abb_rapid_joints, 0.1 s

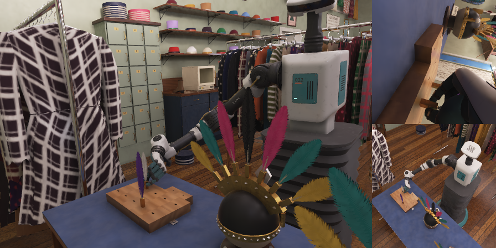R joints -2 50 60 -47 57 8, 468 -474 59, 86 -4 -51, 7 100 5, 0, tips 15 37 124, 16 59 126, 6 44 64, -10 42 57, -22 41 52. Torso joints 332. Base. Camera 1060 317 506, -71 -67 -21, -68 74 -5
MoveAbsJ [-1.6,49.7,59.7,-46.8,57.1,7.8], vmax, fine, tool0;
g_MoveTo 0.0;
Set_thumb [15.4,36.9,124.3];
Set_index [15.6,59.5,125.8];
Set_middle [6.5,44.1,64.4];
Set_ring [-10.2,42.3,57.2];
Set_little [-21.5,40.8,52.2];
Set_torso [332.4];
Set_base [0.0,0.0,0.0];

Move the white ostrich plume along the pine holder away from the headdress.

Set_thumb [14.4,36.9,124.3];
Set_index [15.6,60.5,125.8];
Set_middle [6.4,44.1,64.2];
Set_ring [-10.2,41.3,57.2];
Set_little [-21.0,40.4,53.0];
